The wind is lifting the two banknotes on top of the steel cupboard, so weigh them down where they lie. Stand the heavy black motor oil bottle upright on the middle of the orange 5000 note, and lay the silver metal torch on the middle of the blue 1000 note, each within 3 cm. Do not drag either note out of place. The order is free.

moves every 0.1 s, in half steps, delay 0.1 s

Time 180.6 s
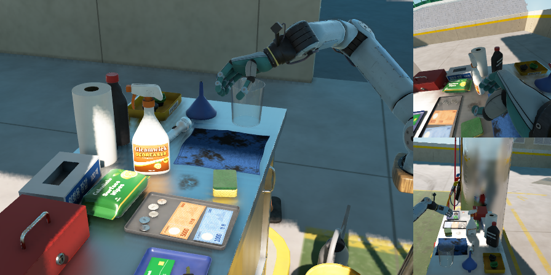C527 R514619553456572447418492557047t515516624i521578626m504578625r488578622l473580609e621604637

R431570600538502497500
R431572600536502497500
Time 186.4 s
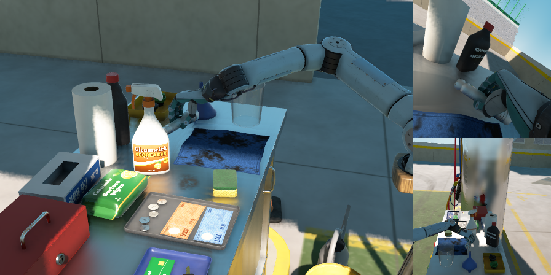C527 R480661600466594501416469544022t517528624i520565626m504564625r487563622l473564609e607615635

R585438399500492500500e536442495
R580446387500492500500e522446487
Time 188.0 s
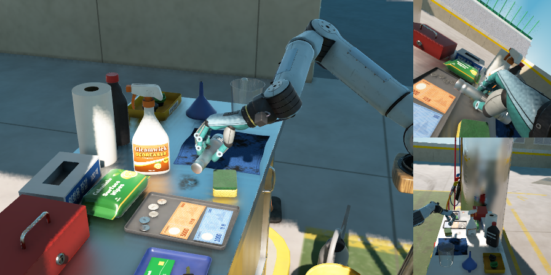C527 R501649519463593495410466526022t517528624i521565626m504564625r488563622l474563609e584597606

R507532360e425516394
R510538366500494502500t500539481l498499500e431520398
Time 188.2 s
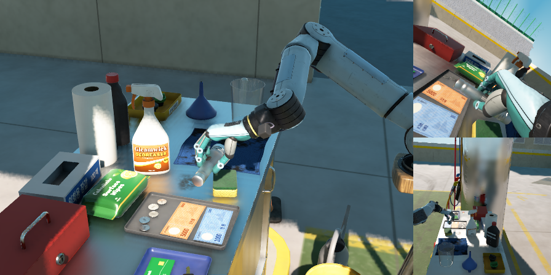C527 R501651508463593494409465523022t517528624i521565626m504564625r488563622l474563609e578598598

R512544380500494500500e437528402
R513548394
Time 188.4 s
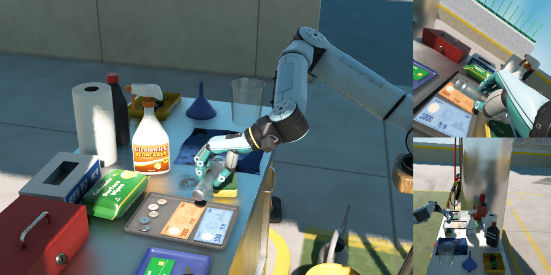C527 R502656495463593494409465521022t517528624i521565626m504564625r488563622l473563609e570600586

R511550416
R512550434
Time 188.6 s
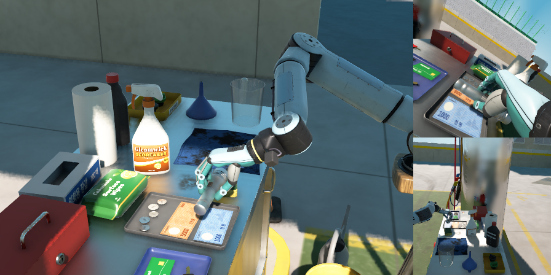C527 R502659489463593494409465521022t517528624i521565626m504564625r488563622l473563609e568601583

R509548456
R507542472
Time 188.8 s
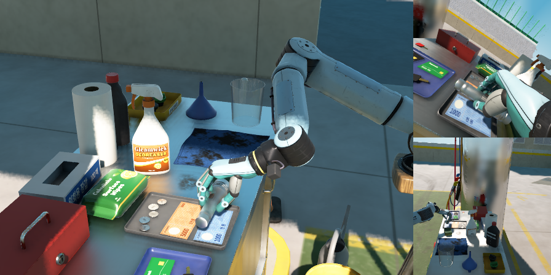C527 R503663484463593493409465520022t517528624i521565626m504564625r488563622l473563609e565603577

R506532486e485522484
hold
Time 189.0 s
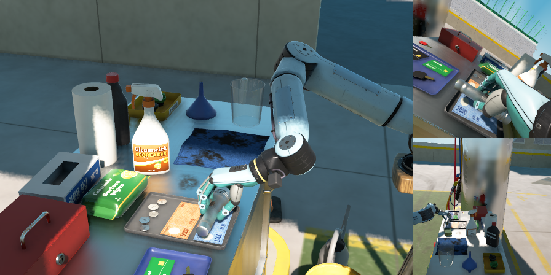C527 R503666482463593493409465520022t517528624i521565626m504564625r488563622l473563609e563605574

R504506498
hold
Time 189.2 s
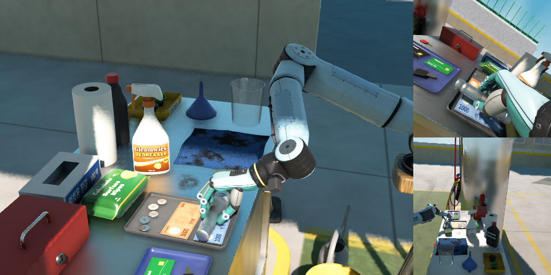C527 R503668482463593493409465520022t517528624i521565626m504564625r488563622l473563609e562607574

Rt499539482
hold
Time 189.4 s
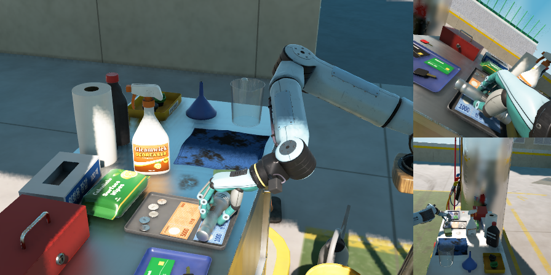C527 R503668482463593493409465520022t516528624i521565626m504564625r488563622l473563609e562607574

hold
hold
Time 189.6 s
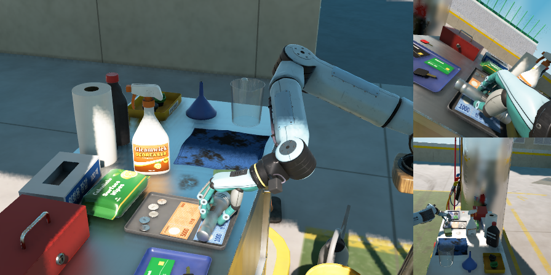C527 R503668482463593493409465520022t516528624i521565626m504564625r488563622l473563609e562607574

hold
R502496502
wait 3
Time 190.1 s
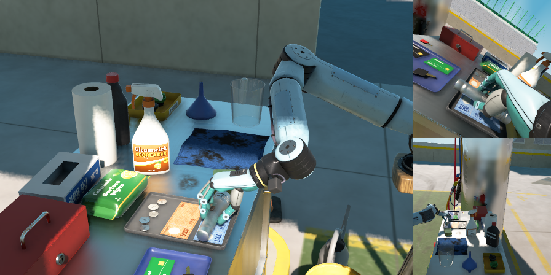C527 R503668482463593493409465520022t516528624i521565626m504564625r488563622l473563609e562607574

R502498500
R502502502502498500500
R502504502
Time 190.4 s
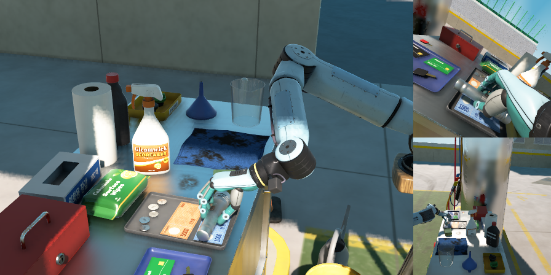C527 R503668482463593493409465520022t516528624i521565626m504564625r488563622l473563609e562607574

R500508502502496500500
R500508500502496500500
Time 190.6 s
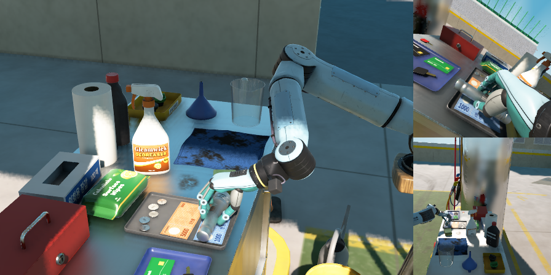C527 R503669482463593494408465519022t516528624i521565626m504564625r488563622l473563609e562607574

R500508502502496500500
R500508502502496500500
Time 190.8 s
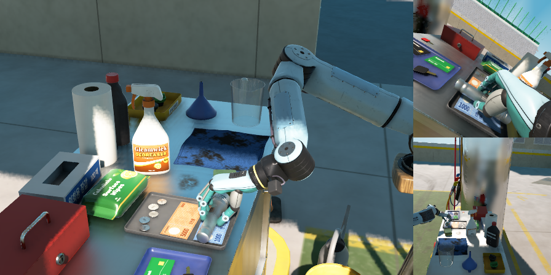C527 R503670482463593494408465518022t516528624i521565626m504564625r488563622l473563609e562608574

R502510502
R502510500502498500500
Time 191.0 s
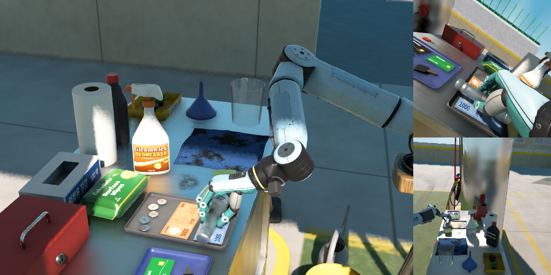C527 R503671482463593494408465517022t516528624i521565626m504564625r488563622l473563609e562608575

R502510500
R502510500t498539482r500493497
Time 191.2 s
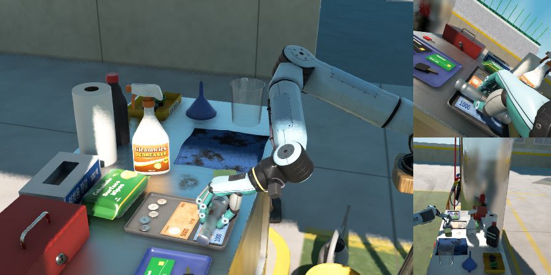C527 R503672482464593494408465517022t516528624i521565626m504564625r488563622l473563609e561609575

R502510500
R502510500
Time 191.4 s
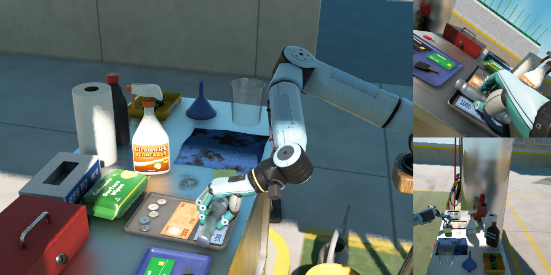C527 R503673482463593494408465517022t516528624i521565626m504564625r488563622l473563609e561609575

R502494500
hold
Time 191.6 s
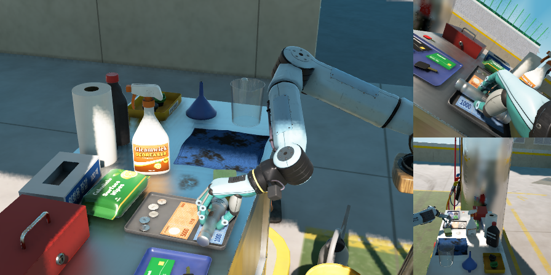C527 R503673482463593494408465517022t516528624i521565626m504565625r487563622l473563609e561609575

hold
hold
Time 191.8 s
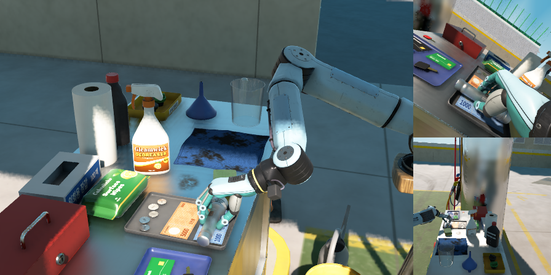C527 R503673483464593494408465517022t516528624i521565626m504564625r487563622l473563609e561609575

hold
hold
R504498500t498525491i499485495m500494498r501495498
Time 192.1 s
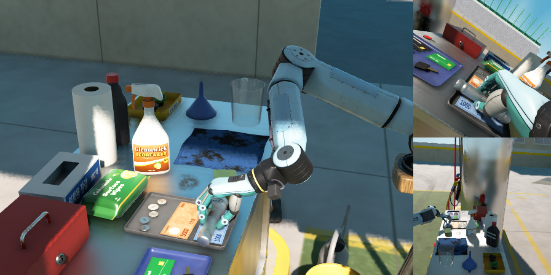C527 R503673483464593494408465517022t515528624i521565626m504564625r487563622l473563609e561609575

Rt500504499i500497499m500499499r500499500l499500500
Rt500499500i500501500m500501500r500501500l500501500
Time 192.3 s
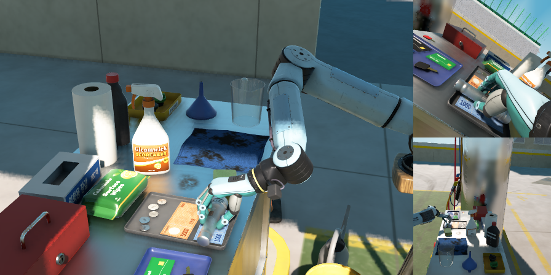C527 R503673483464593494408465517023t515527624i521565626m504565625r487563622l473563609e561609575

hold
Ri500501500m500501500r500502500l500502500
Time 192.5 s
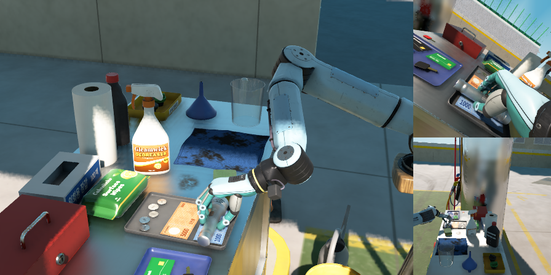C527 R503673483464593494408465517026t516525624i521566626m504565625r487564622l473563609e561608575

Rt499500500i500501500m500501500l500502500
Rt499497500i500504500m500504500r500504500l500505500
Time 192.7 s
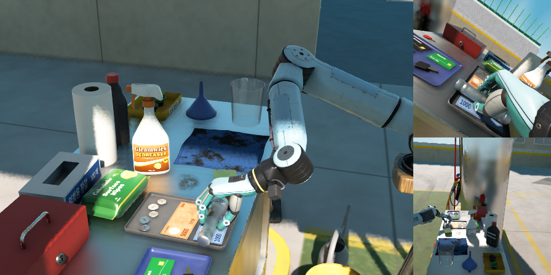C527 R503673483464593494408465516027t516525624i521567626m504566625r487565622l473564609e561608575

Rt499493499i500507499m500507500r500508500l499510500
Rt500491499i500509499m500510500r500511500l499513500
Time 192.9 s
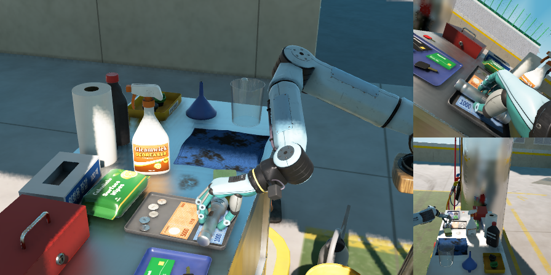C527 R503673483464593494408465516033t515522624i521571626m504570625r487569622l473569609e561608575

Rt500491500i500509500m500511500r500511500l499513500
Rt500491500i500510500m500512500r500511499l500511500
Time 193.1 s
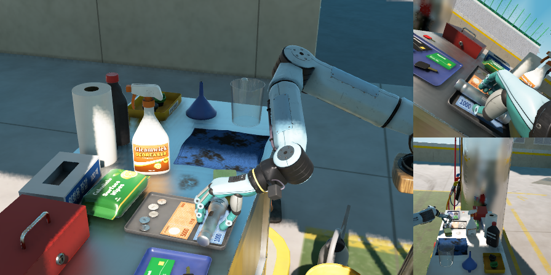C527 R503673483464593494408465516042t515518624i521575625m504575625r487574622l472576609e561608575

Rt500491500i500510500m500512500r500511499l500510500
Rt500492500i500508500m500508500r500509500l500508500
